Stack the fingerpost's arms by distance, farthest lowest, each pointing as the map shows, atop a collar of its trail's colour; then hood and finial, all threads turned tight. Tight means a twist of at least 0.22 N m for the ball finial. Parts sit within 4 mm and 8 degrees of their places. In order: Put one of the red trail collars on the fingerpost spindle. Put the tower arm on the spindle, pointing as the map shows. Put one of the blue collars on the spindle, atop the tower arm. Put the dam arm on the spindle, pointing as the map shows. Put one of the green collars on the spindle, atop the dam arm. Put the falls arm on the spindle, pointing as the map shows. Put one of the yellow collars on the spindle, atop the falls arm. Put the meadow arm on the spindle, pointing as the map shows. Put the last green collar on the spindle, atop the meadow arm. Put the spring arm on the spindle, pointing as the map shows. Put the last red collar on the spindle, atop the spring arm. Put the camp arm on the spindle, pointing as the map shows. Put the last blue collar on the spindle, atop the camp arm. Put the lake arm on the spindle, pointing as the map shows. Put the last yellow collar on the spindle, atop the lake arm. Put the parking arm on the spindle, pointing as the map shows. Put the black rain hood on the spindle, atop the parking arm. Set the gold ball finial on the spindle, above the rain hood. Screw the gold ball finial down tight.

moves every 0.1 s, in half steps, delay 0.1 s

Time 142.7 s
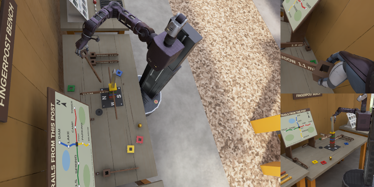C566 R449746415506599491427498432043t513512605i520568605m505568605r492536547l482535543e496715493

R545410463493462503500e482506478
R551420461489464499500e484494480
R555432460484464493500e488486489
R555442460483466488500e488486489
R555446460483468485500e486492483
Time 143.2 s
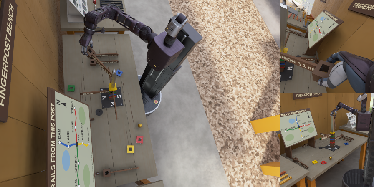C566 R461725405510598485453491412043t513512605i520568605m505568605r492536547l482535543e492715487

R554448456485468481500e479494471
R556448452486468480500e473494457
R554446449491468479500e469484453
R554444446494468479500e467472444
R553444442498468478500
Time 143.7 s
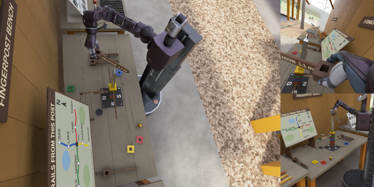C566 R475712394531593480478487403043t513512605i520568605m505568605r492536547l482535543e486713478

R553444439502468477500
R552444434508468478500e480430431
R551444433509470480500e489412432
R554448430510472481500e497412430
R553458432510474481500e502426426
